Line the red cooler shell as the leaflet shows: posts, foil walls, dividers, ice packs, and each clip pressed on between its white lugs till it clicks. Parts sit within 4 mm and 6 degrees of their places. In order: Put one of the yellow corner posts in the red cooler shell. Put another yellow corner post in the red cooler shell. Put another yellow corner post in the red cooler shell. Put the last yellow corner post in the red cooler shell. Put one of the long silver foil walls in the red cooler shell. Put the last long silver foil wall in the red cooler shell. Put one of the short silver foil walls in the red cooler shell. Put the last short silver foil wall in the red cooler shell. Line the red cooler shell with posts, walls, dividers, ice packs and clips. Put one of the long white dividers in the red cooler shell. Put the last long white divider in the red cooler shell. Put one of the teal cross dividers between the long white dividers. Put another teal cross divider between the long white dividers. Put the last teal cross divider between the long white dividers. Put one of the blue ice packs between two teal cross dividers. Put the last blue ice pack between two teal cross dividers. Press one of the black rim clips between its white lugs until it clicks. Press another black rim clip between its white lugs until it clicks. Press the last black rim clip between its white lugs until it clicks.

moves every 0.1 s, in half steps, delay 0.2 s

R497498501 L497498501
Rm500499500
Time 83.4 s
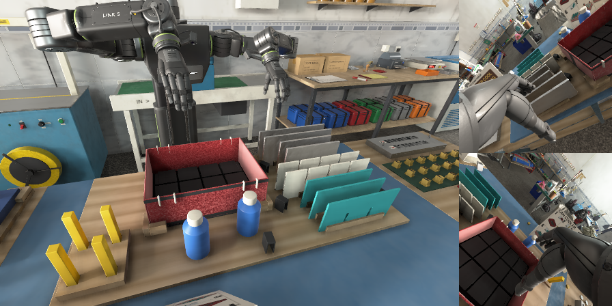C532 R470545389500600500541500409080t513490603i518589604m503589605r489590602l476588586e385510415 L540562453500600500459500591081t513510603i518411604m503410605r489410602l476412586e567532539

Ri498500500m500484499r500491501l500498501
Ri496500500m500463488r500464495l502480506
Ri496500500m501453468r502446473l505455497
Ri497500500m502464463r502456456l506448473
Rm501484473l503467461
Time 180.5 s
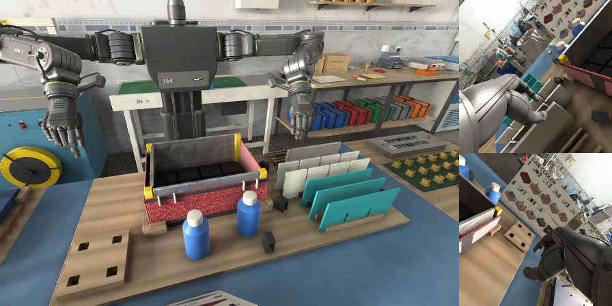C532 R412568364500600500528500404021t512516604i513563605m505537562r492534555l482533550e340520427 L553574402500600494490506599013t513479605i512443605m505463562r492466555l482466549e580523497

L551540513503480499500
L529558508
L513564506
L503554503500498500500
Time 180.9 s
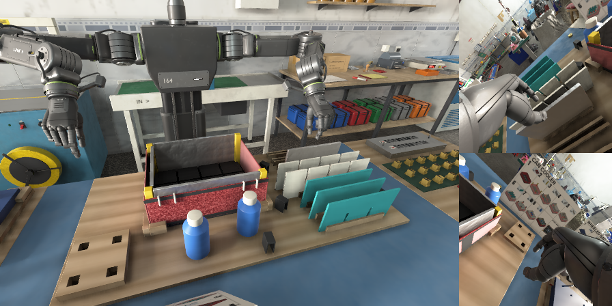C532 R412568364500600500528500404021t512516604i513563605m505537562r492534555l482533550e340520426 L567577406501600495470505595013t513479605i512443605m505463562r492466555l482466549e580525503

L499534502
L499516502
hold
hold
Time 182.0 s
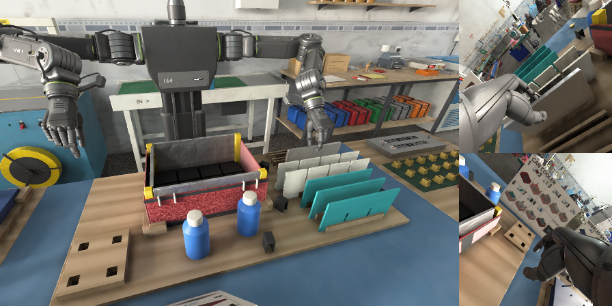C532 R412568364500600500528500404021t512516604i513563605m505537562r492534555l482533550e340520426 L569587406501600496468505595013t513479605i512443605m505463562r492466555l482466549e580527501

hold
hold
L500496496
L499496491e497492486
L499496491e497490486
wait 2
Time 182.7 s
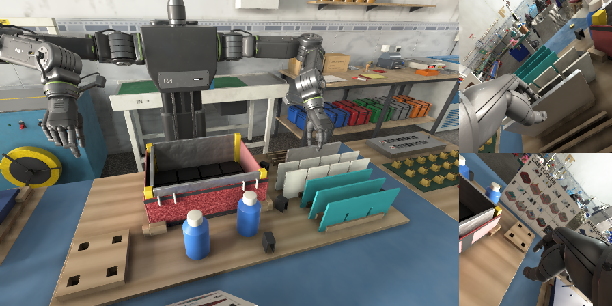C532 R412568364500600500528500404021t512516604i513563605m505537562r492534555l482533550e340520426 L569587405501600496468505595013t513479605i512443605m505463562r492466555l482466549e580527500

hold
hold
Lt499497500i500501500l501501501
Lt499495500i500504500
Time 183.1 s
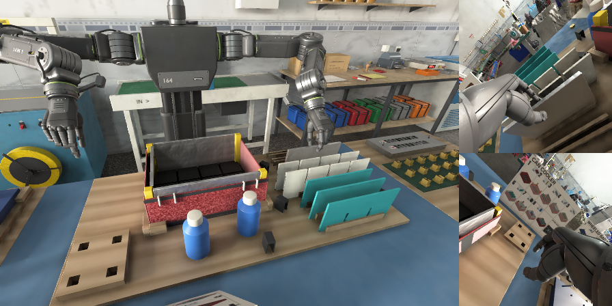C532 R412568364500600500528500404021t512516604i513563605m505537562r492534555l482533550e340520426 L569587404501600496468504595013t513479605i512443605m505463562r492466555l482466549e580526499

hold
Lt500495500i500504500
Lt500495500i500504500
Lt500495500i500504500
Lt500495500i500504500
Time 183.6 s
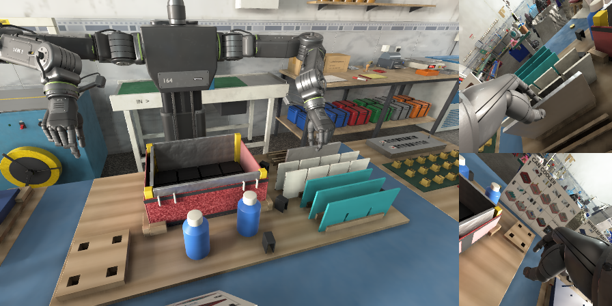C532 R412568364500600500528500404021t512516604i513563605m505537562r492534555l482533550e340520426 L569587404501600496468504595007t512474605i513446605m505463562r492466556l482467550e580526499

Lt500495500i500504500
Lt500500499i500504500
Lt500501499
Lt501493498i501504498
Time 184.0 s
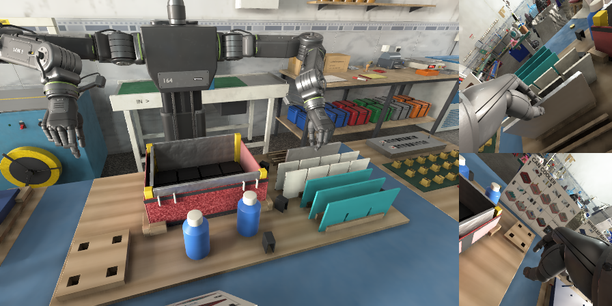C532 R412568364500600500528500404021t512516604i513563605m505537562r492534555l482533550e340520426 L569587404501600496468504595000t512469605i513450605m505463562r492466556l482467550e580526499

Lt501487496i501508496m500500498r500500498l500500498
L499496502t502483494i502511495m500500497
L499480502t501485495r500500497l501500498
L499460502t501486495m500500497l501500498
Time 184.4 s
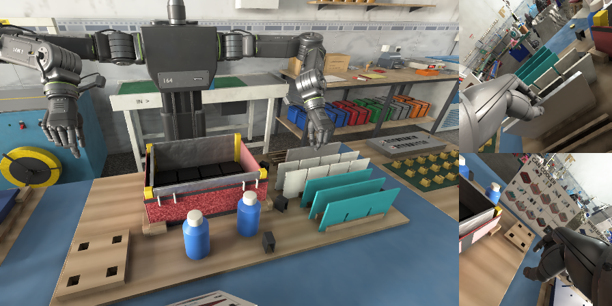C532 R412568364500600500528500404021t512516604i513563605m505537562r492534555l482533550e340520426 L569587404501600496468504595000t513469604i513452605m505463562r492466555l482467550e580526499

L499432502i502512496r500500498
L499408502m500500497r500500498l500500498
L499384502
L497372503t502488496i502513495m500500497r500500498l500500498
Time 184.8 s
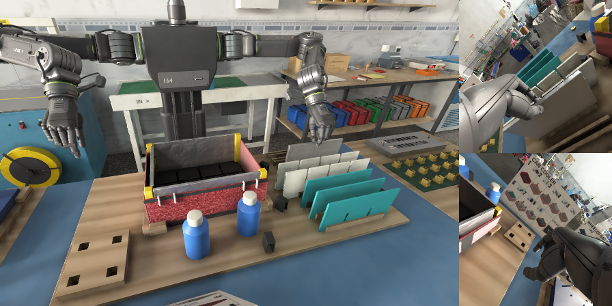C532 R412568364500600500528500404021t512516604i513563605m505537562r492534555l482533550e340520426 L569582404501600495468505595000t512467604i513452605m506463558r492466552l483467547e580525501

L490372502
L482384501501502498500m500500498r500500498l500499498
L475412498501512498500
L468440497501522498500t502487495m500499498r500499498
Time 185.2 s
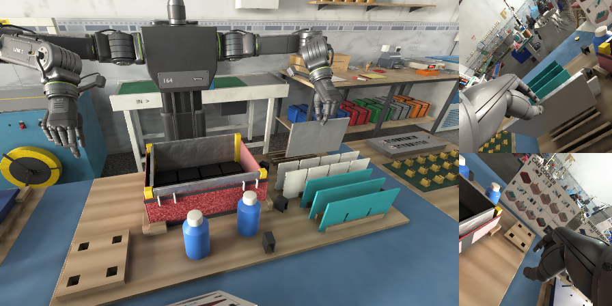C532 R412568364500600500528500404021t512516604i513563605m505537562r492534555l482533550e340520426 L568563404501600495468505595000t512467604i513452605m506463555r492467550l482467545e580522502

L464464498498534499500e498486495
L460476498498542499500
L454484496497546501500
L450490496498548499500
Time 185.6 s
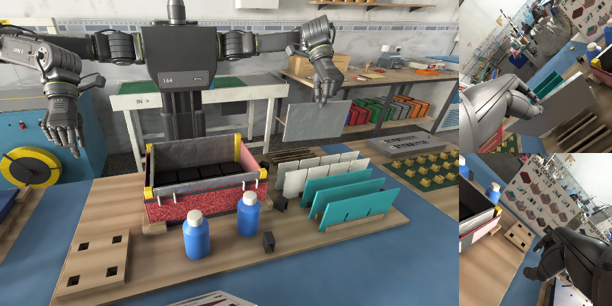C532 R412568364500600500528500404021t512516604i513563605m505537562r492534555l482533550e340520426 L565551404502600495475505597000t512467604i513452605m506462553r492466549l482466544e579519500

L446496494498548499500
L441498495498548499500
L441500495497548501500
L441498495497548501500
